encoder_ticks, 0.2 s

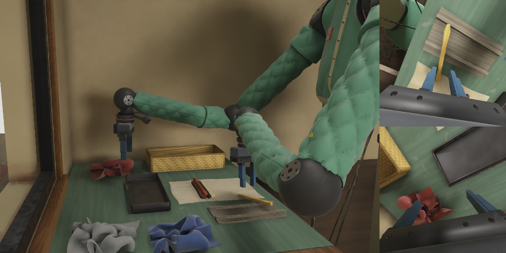R joints 37 20 -32 83 35 -105 28, 854 -198 112, 0 0 -100, 0 100 0, 110. L joints 36 30 -81 126 42 -106 26, 414 15 68, -3 12 -99, 88 47 3, 31. Torso joints 825. Base. Camera 600 1159 467, 1 -98 -18, -100 -1 1
2468,2277,1682,2993,2444,850,2368,110,2462,2395,1130,3478,2527,841,2340,31,825,0,0,2048

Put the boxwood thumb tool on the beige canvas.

2468,2277,1681,2993,2444,850,2368,110,2449,2405,1126,3484,2516,841,2357,31,825,0,0,2048
